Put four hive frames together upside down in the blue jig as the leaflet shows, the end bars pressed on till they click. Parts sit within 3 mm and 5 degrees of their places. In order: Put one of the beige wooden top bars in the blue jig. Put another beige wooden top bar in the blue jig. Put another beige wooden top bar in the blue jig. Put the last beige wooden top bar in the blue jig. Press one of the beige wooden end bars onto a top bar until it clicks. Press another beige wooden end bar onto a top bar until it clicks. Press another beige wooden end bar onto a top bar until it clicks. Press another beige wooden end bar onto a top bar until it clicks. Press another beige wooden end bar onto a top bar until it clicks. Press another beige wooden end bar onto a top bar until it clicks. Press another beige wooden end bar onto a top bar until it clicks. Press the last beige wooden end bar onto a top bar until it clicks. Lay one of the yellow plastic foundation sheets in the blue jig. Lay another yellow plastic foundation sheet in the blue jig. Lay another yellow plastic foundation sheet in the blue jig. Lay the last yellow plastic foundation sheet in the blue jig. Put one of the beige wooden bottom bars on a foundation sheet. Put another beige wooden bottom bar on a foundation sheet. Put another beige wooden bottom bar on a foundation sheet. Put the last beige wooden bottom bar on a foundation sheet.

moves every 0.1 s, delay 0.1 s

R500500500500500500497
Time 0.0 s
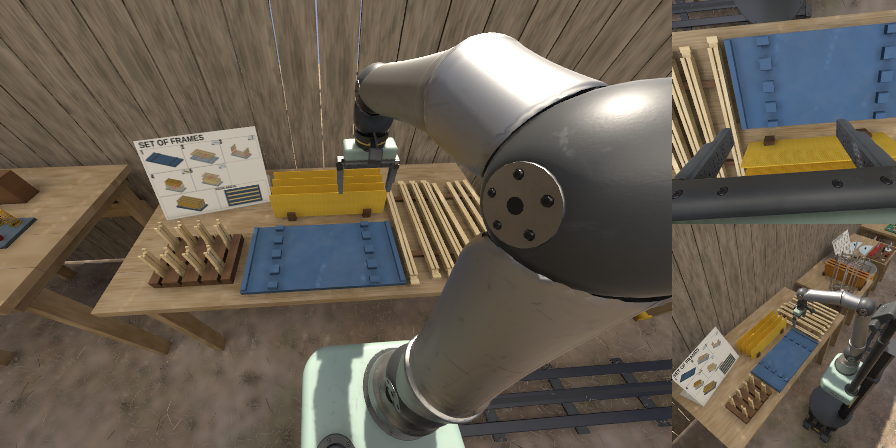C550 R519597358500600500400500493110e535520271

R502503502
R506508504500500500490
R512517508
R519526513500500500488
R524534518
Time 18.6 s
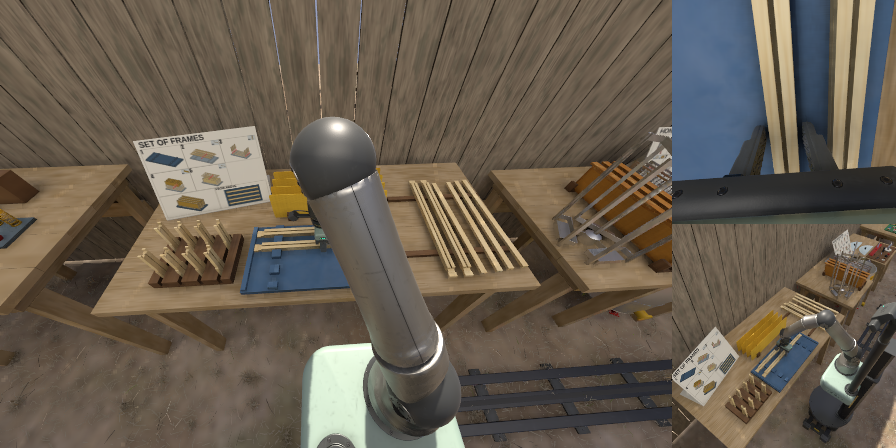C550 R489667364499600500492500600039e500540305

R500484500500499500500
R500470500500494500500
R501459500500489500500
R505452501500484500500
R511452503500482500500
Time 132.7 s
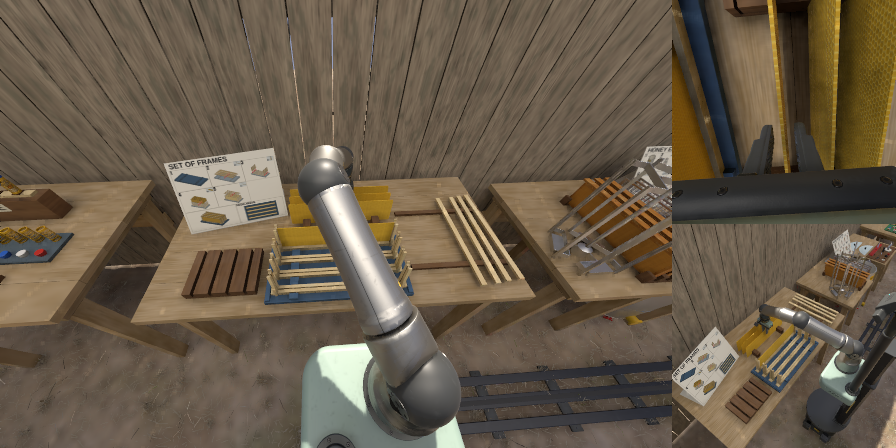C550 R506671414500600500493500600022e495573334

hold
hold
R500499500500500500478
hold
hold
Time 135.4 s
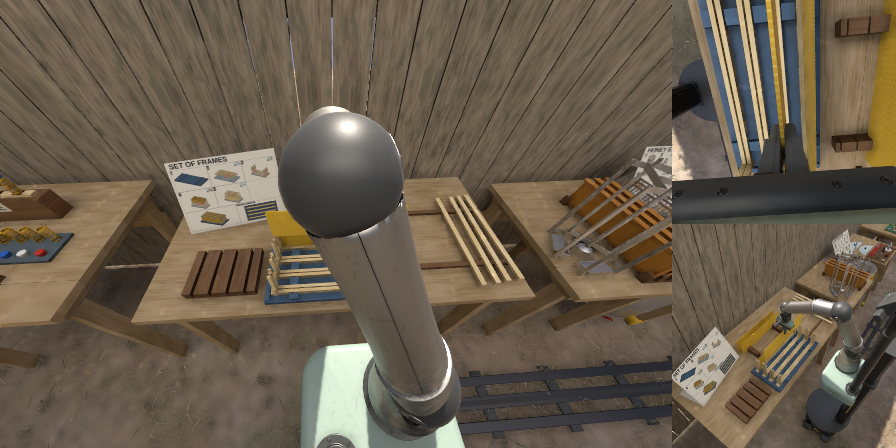C550 R502633366500600501493499600003e502530286

R500507499
R500502500
hold
hold
hold
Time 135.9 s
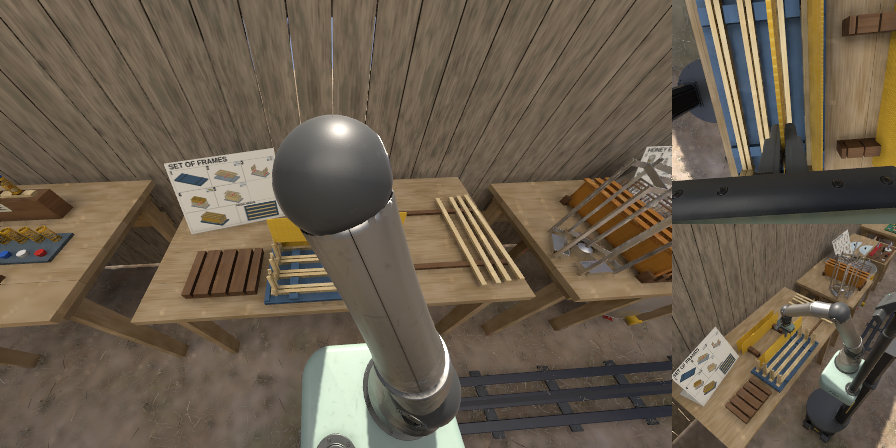C550 R502638365500600500493500600003e500531288

R500502500
R500505500
R500507500
R500508500
R500507500
R500504500
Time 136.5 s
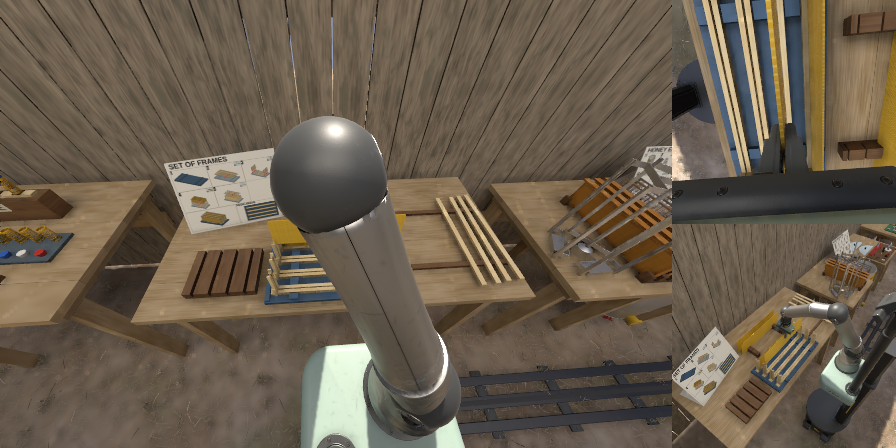C550 R502641365500600500493500600003e499532289

R500502500
hold
hold
hold
R500505500
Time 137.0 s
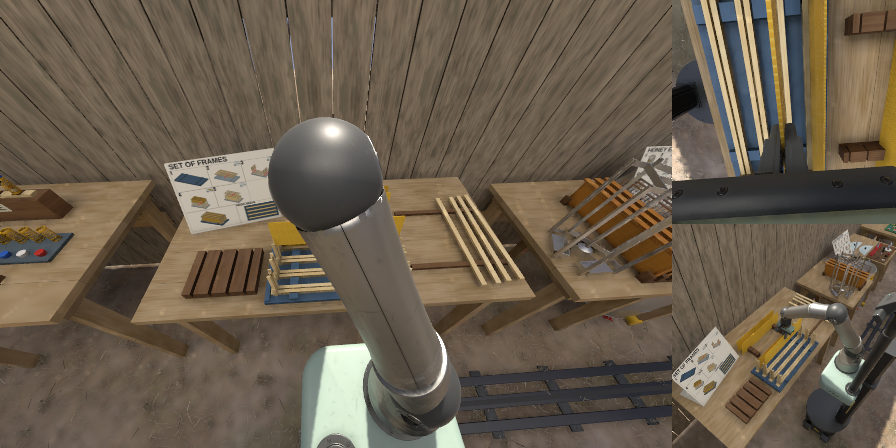C550 R502642365500600500493500600003e499533289

R500511500
R500520500
R500527500
R500530500
R500530500
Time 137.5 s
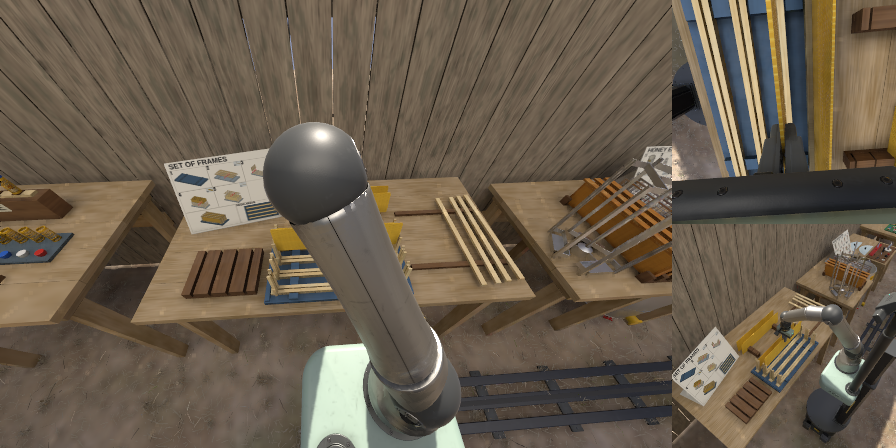C550 R502652365500600500493500600003e496536294

R500528500
R500525500
R500519500e492509509
R500512500
R500508500
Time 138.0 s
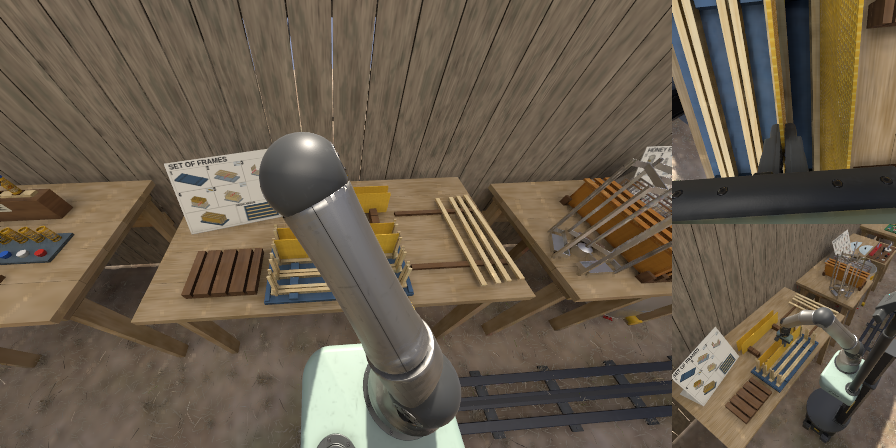C550 R502666365500600500493500600003e492542301

R501506500
R500504500
hold
hold
R500501500500500500513
hold
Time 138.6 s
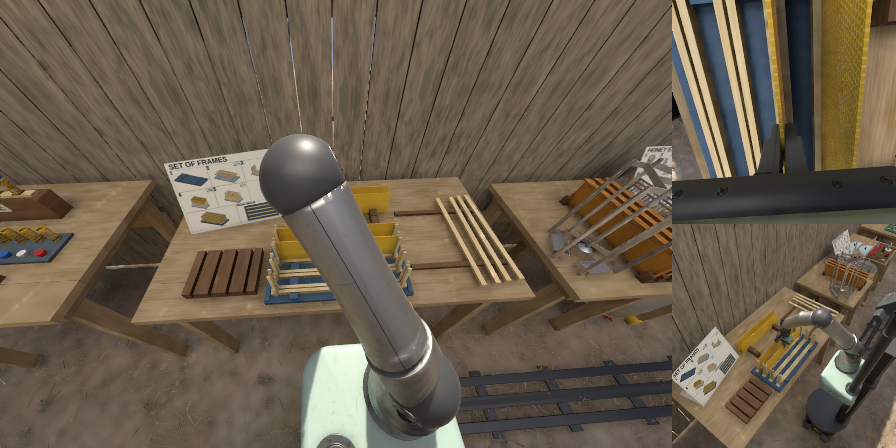C550 R502668365500600500493500600003e491544303

hold
hold
hold
hold
hold
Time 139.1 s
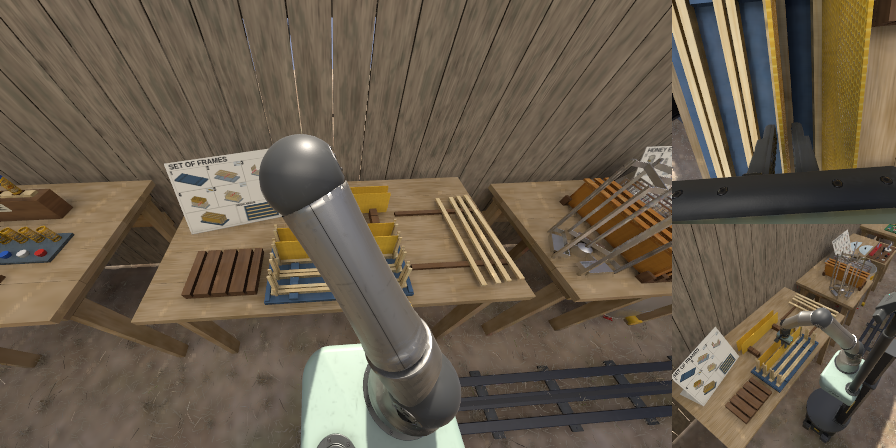C550 R502668365500600500493500600016e491544303

R500493500
R500486500
R500474500
R500464503
R501460513
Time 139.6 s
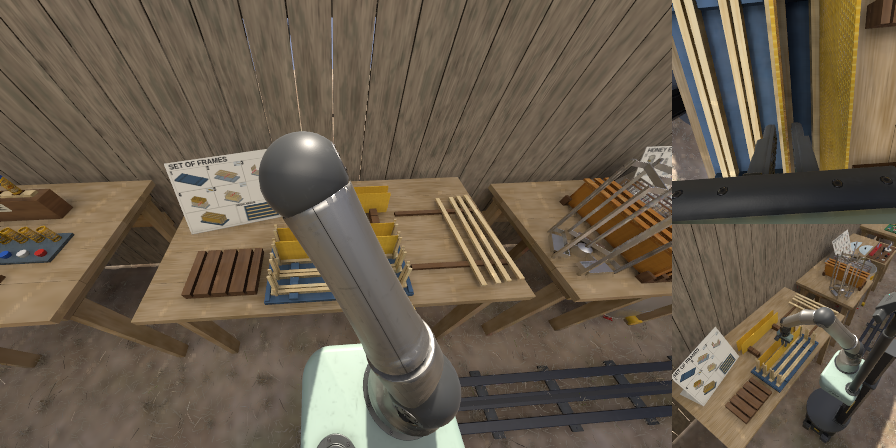C550 R502659365500600500493500600016e494539297

R502462526500500500503
R502472539
R503483546
R502492550
R503497552
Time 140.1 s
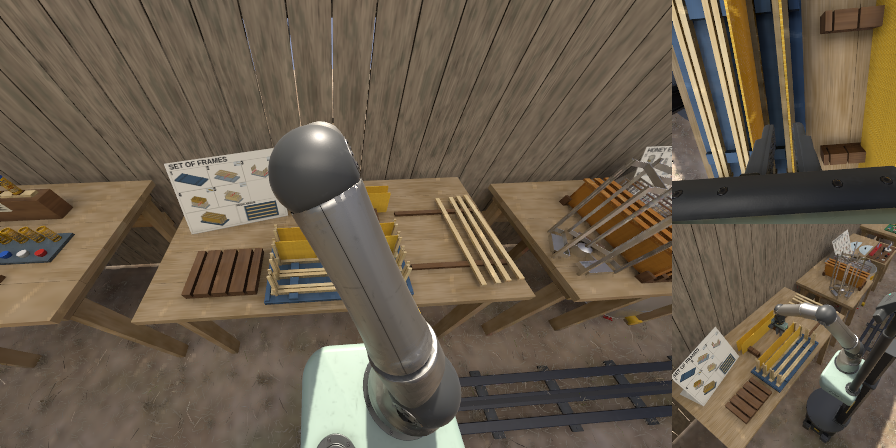C550 R503644381500600500493500600019e495541302

R503500552500500500500
R503502552500500500503e501533539
R503505551e504536539
R503511549e509539539
R502520545
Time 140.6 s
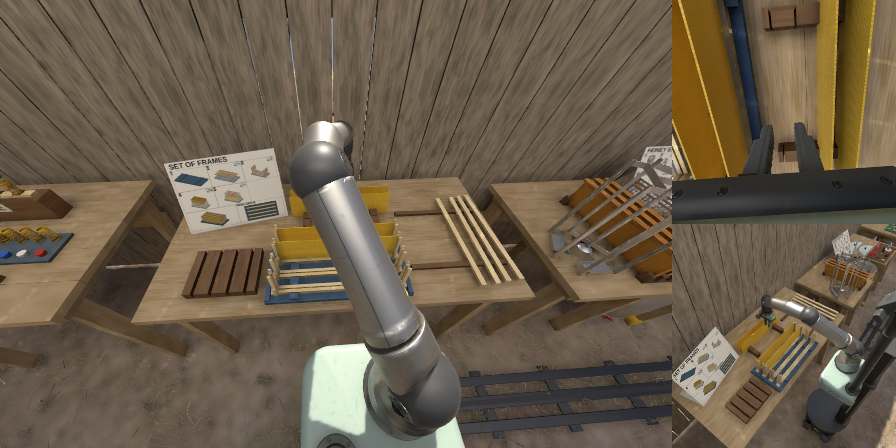C550 R504644409500600499493501600022e495558324

R502528537
R501530523
R501526510
R500516503
R499507501
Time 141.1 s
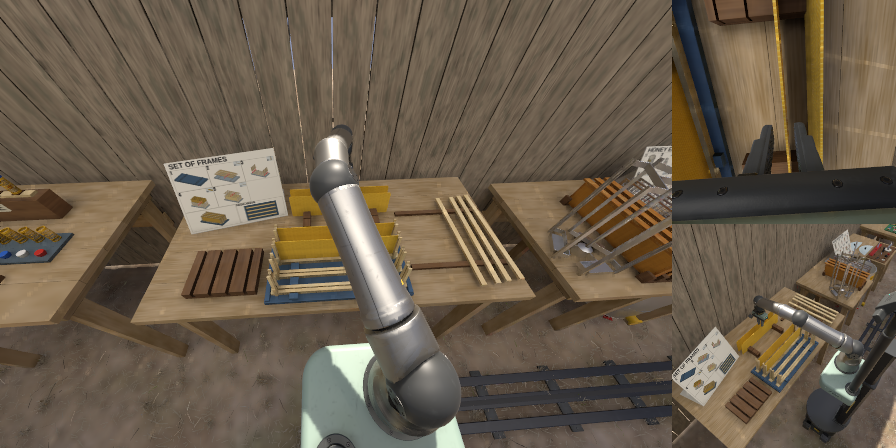C550 R505657425500600499493501600022e500576338

R499503500
hold
hold
hold
R500505500
